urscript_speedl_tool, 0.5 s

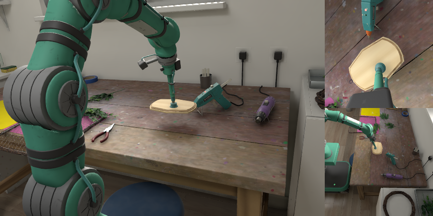R 12 398 976, 6 95 31, 56 22 -80, 0. Camera 478, -3 38 93, 100 9 0

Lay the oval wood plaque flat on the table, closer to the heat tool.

speedl(in_tool([-0.054, 0.220, -0.025, -0.01, -0.01, 0.00]), a=5)
rq_move(255)
